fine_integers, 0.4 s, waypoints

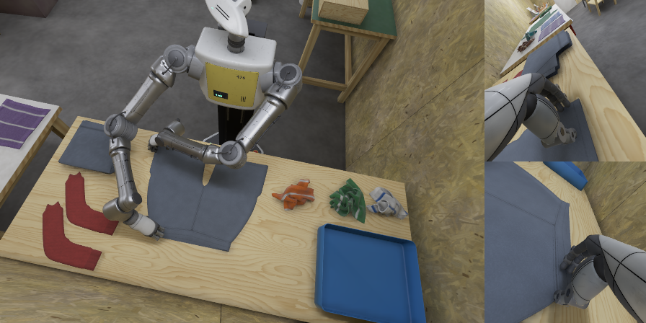R 720 -232 22, 0 0 -100, 34 94 0, 42, tips 14 22 134, 25 79 135, 6 80 135, -11 80 131. L 305 -343 24, 0 0 -100, -17 99 0, 41, tips 14 -22 134, 25 -80 135, 6 -79 135, -11 -80 131. Base. Camera 823 118 1150, -43 -1 -90, -18 98 8
71993,-23176,2244,5462,30917,9,4162,1380,2158,13420,2451,7909,13533,639,7972,13517,-1123,8013,13139,30457,-34253,2401,-2704,31285,-67,4147,1390,-2201,13389,2474,-7987,13532,633,-7949,13529,-1122,-8031,13133,0,0,0

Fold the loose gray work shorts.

71993,-23176,1844,5504,30886,32,4149,1339,2096,13395,2471,7987,13534,640,7990,13538,-1126,8000,13138,30457,-34253,2201,-2714,31317,91,4105,1377,-2222,13387,2474,-7988,13586,636,-7984,13535,-1125,-8018,13131,50,-8,-4
